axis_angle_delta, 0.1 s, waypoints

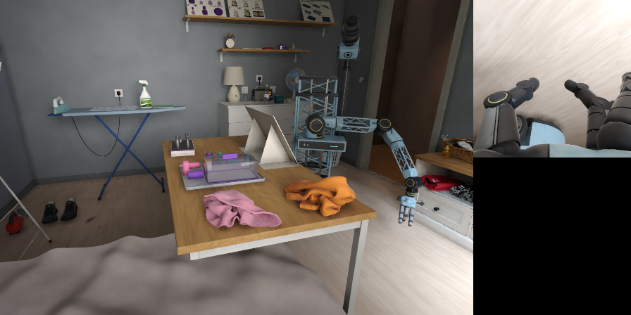R 274 658 205, 3 -12 -99, 99 -16 5, 48, tips 0 -37 176, 30 124 157, 0 35 178, -30 124 157. Base. Camera 2247 -88 1223, -92 -23 -30, -24 97 0

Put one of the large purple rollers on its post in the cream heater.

position: 0.1 -0.1 0.1; rotation: 0.24 0.24 -0.94 0.4; gripper: 4.8; thumb: 0.0 0.0 0.0; index: 0.0 0.0 0.0; middle: 0.0 0.0 0.0; ring: 0.0 0.0 0.0
base: 1.0 -0.1 -6.9
